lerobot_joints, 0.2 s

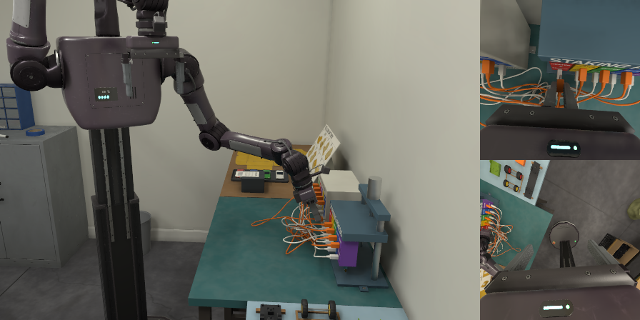R joints 162 -5 -136 92 -27 69 -162, 442 36 591, 0 0 -100, 0 -100 0, 110. L joints -14 25 33 87 -33 -63 67, 382 593 124, 21 36 -91, 86 -51 0, 13. Torso joints 922. Base. Camera 1366 -211 706, -85 44 -29, 45 89 0
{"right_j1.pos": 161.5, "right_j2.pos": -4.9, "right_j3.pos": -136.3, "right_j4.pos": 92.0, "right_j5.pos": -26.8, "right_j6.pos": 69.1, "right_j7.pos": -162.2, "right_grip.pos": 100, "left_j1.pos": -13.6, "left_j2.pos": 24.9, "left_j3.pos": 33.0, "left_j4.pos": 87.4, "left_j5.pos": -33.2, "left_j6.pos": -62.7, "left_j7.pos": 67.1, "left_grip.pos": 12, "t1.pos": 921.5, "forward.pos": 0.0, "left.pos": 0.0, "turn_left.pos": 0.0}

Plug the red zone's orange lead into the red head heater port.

{"right_j1.pos": 161.5, "right_j2.pos": -4.9, "right_j3.pos": -136.3, "right_j4.pos": 92.0, "right_j5.pos": -26.8, "right_j6.pos": 69.1, "right_j7.pos": -162.2, "right_grip.pos": 100, "left_j1.pos": -13.3, "left_j2.pos": 25.2, "left_j3.pos": 33.1, "left_j4.pos": 86.7, "left_j5.pos": -33.2, "left_j6.pos": -62.4, "left_j7.pos": 66.9, "left_grip.pos": 0, "t1.pos": 921.5, "forward.pos": 0.0, "left.pos": 0.1, "turn_left.pos": 0.0}
